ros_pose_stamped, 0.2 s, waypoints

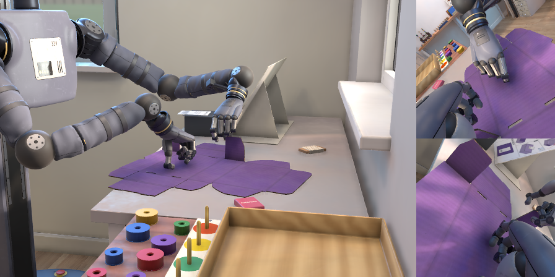R 487 109 0, 18 -2 -98, 19 98 2, 31, tips 15 15 107, 16 79 108, 6 43 74, -10 40 66, -21 39 60. L 555 244 56, 0 -8 -100, 1 100 -8, 32, tips 16 -15 108, 16 -79 108, 6 -43 74, -10 -40 66, -22 -39 60. Base. Camera 1200 -1144 436, -43 87 -24, 89 45 0
right_pose: {position: {x: 0.4866, y: 0.1090, z: 0.0004}, orientation: {x: 0.093, y: 0.991, z: 0.000, w: 0.091}}
right_gripper: {position: 0.0310}
right_thumb: {thumb_x: 0.0150, thumb_y: 0.0153, thumb_z: 0.1073}
right_index: {index_x: 0.0156, index_y: 0.0790, index_z: 0.1082}
right_middle: {middle_x: 0.0062, middle_y: 0.0435, middle_z: 0.0743}
right_ring: {ring_x: -0.0099, ring_y: 0.0401, ring_z: 0.0661}
right_little: {little_x: -0.0208, little_y: 0.0392, little_z: 0.0596}
left_pose: {position: {x: 0.5548, y: 0.2436, z: 0.0561}, orientation: {x: 0.002, y: 0.999, z: -0.042, w: 0.002}}
left_gripper: {position: 0.0316}
left_thumb: {thumb_x: 0.0157, thumb_y: -0.0146, thumb_z: 0.1079}
left_index: {index_x: 0.0156, index_y: -0.0789, index_z: 0.1084}
left_middle: {middle_x: 0.0062, middle_y: -0.0435, middle_z: 0.0740}
left_ring: {ring_x: -0.0098, ring_y: -0.0402, ring_z: 0.0659}
left_little: {little_x: -0.0215, little_y: -0.0391, little_z: 0.0598}
base: {forward: 0.0000, left: 0.0000, turn_left: 0.000}

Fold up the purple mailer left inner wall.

right_pose: {position: {x: 0.4870, y: 0.1080, z: -0.0179}, orientation: {x: 0.093, y: 0.992, z: -0.009, w: 0.087}}
right_gripper: {position: 0.0370}
right_thumb: {thumb_x: 0.0151, thumb_y: 0.0134, thumb_z: 0.1103}
right_index: {index_x: 0.0146, index_y: 0.0878, index_z: 0.1113}
right_middle: {middle_x: 0.0062, middle_y: 0.0435, middle_z: 0.0746}
right_ring: {ring_x: -0.0100, ring_y: 0.0402, ring_z: 0.0660}
right_little: {little_x: -0.0212, little_y: 0.0392, little_z: 0.0599}
left_pose: {position: {x: 0.5195, y: 0.2606, z: 0.0570}, orientation: {x: 0.002, y: 0.999, z: -0.044, w: -0.001}}
left_thumb: {thumb_x: 0.0158, thumb_y: -0.0142, thumb_z: 0.1077}
left_index: {index_x: 0.0153, index_y: -0.0789, index_z: 0.1083}
left_middle: {middle_x: 0.0063, middle_y: -0.0435, middle_z: 0.0741}
left_little: {little_x: -0.0211, little_y: -0.0390, little_z: 0.0598}
